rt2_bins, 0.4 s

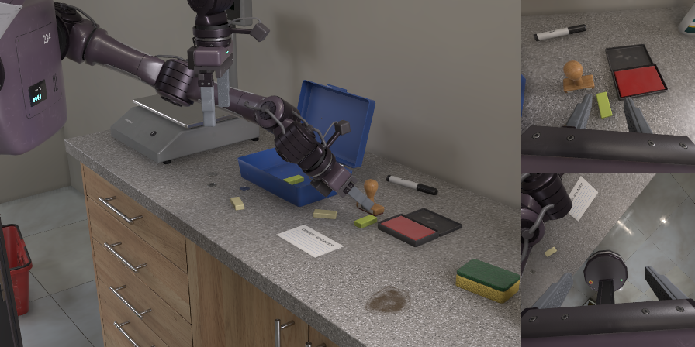R 507 -74 308, 0 0 -100, 0 -100 0, 110. L 768 97 66, 62 35 -70, 49 -87 0, 48. Camera 799 -1291 685, -16 91 -37, 99 16 -3

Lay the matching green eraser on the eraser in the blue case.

0 128 128 128 128 128 128 0 128 128 117 128 128 128 143
